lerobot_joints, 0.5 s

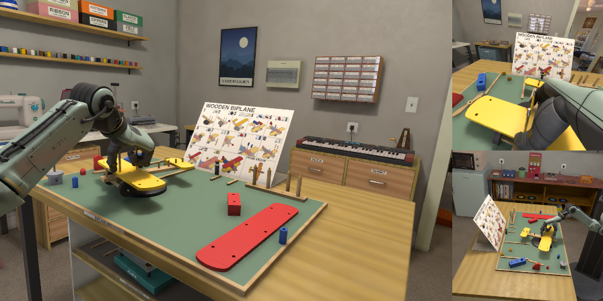R joints 51 -3 128 8 -80 32, 436 -329 96, 45 13 -88, 30 -95 2, 38, tips 20 16 149, 20 95 150, 8 52 89, -14 49 80. Torso joints 665. Base. Camera -401 -254 332, 89 -41 -22, -41 -91 5
{"j1.pos": 51.2, "j2.pos": -3.0, "j3.pos": 128.3, "j4.pos": 7.6, "j5.pos": -79.9, "j6.pos": 32.3, "grip.pos": 33, "thumb_x.pos": 19.7, "thumb_y.pos": 16.1, "thumb_z.pos": 149.0, "index_x.pos": 19.8, "index_y.pos": 94.8, "index_z.pos": 150.2, "middle_x.pos": 8.1, "middle_y.pos": 52.1, "middle_z.pos": 89.3, "ring_x.pos": -13.8, "ring_y.pos": 48.7, "ring_z.pos": 79.9, "t1.pos": 665.4, "forward.pos": 0.0, "left.pos": 0.0, "turn_left.pos": 0.0}

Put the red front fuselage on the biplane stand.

{"j1.pos": 51.8, "j2.pos": -2.7, "j3.pos": 129.3, "j4.pos": 8.0, "j5.pos": -81.2, "j6.pos": 31.9, "grip.pos": 33, "thumb_x.pos": 19.2, "thumb_y.pos": 16.9, "thumb_z.pos": 148.3, "index_x.pos": 19.8, "index_y.pos": 95.0, "index_z.pos": 150.3, "middle_x.pos": 8.1, "middle_y.pos": 51.8, "middle_z.pos": 89.6, "ring_x.pos": -13.8, "ring_y.pos": 48.6, "ring_z.pos": 79.2, "t1.pos": 665.4, "forward.pos": -0.1, "left.pos": 0.0, "turn_left.pos": 0.0}
